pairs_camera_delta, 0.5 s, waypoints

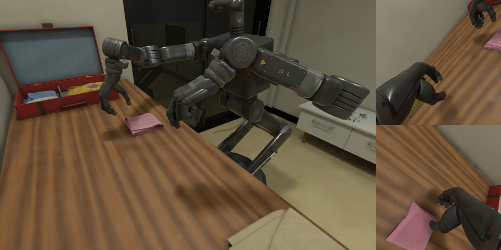R -271 -72 824, 32 70 64, -78 58 -23, 53, tips 15 13 124, 21 81 125, 4 81 126, -13 81 122, -27 82 109. L -7 -7 564, -10 87 49, 97 -1 22, 30, tips 15 -24 125, 24 -69 125, 6 -69 125, -10 -40 66, -21 -39 59. Base. Camera 471, 0 -86 -51

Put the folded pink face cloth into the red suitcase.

R: position x=+98 y=-24 z=+56 rotation rx=-13.9 ry=-11.1 rz=+19.0 grip=+1 thumb thumb_x=+0 thumb_y=+0 thumb_z=+0 index index_x=+0 index_y=+0 index_z=+0 middle middle_x=+0 middle_y=+0 middle_z=+0 ring ring_x=+0 ring_y=+1 ring_z=+0 little little_x=+0 little_y=+2 little_z=+0 | L: position x=+0 y=+1 z=+0 grip=+1 thumb thumb_x=+0 thumb_y=+0 thumb_z=+0 index index_x=+0 index_y=-1 index_z=+0 ring ring_x=+0 ring_y=+0 ring_z=-1 little little_x=+0 little_y=+0 little_z=+0 | base forward=+0 left=+0 turn_left=+0.0
